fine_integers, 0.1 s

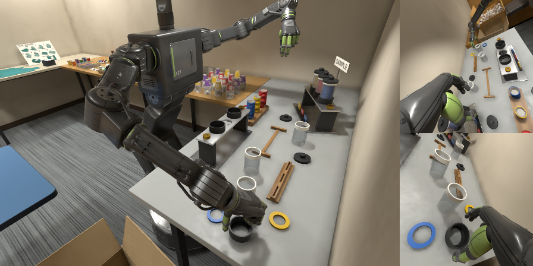R 548 -344 61, -1 -1 -100, 52 85 -1, 85, tips 15 -3 124, 24 97 126, 6 97 125, -10 41 66, -21 39 60. L 400 371 367, 1 -1 -100, -47 88 -1, 46, tips 15 -16 124, 24 -77 126, 6 -77 125, -10 -41 66, -22 -39 60. Base. Camera 683 -686 573, -52 68 -53, 81 58 -6
54771,-34382,6083,-8450,-30186,132,8540,1508,-330,12446,2378,9715,12558,620,9705,12536,-963,4054,6607,-2124,3904,5966,40032,37101,36691,-7529,30450,-124,4641,1534,-1585,12444,2423,-7717,12561,610,-7735,12540,-992,-4064,6576,-2151,-3885,5959,0,0,0

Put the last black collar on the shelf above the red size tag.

54918,-34294,4070,-8458,-30263,102,8577,1489,-384,12462,2373,9754,12520,617,9717,12534,-967,4076,6596,-2105,3907,5976,40045,37094,36690,-7529,30451,-123,4676,1546,-1554,12447,2420,-7727,12560,607,-7741,12536,-996,-4073,6583,-2105,-3934,5920,6,5,-1
